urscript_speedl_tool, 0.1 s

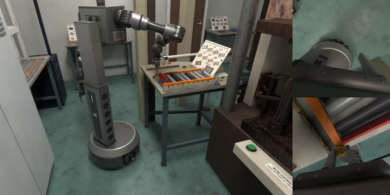R 85 602 1575, 0 100 0, 1 0 -100, 29. L -695 987 1788, 0 100 0, 49 0 87, 110. Base. Camera 1549, -1 48 88, 100 2 0

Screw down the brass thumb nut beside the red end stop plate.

speedl(in_tool([0.000, 0.000, 0.000, -0.01, 0.00, 2.21]), a=5) # right
rq_move(202) # right
speedl(in_tool([0.000, 0.000, 0.000, 0.00, 0.00, 0.00]), a=5) # left
rq_move(0) # left
set_base([0.000, 0.000, 0.00])
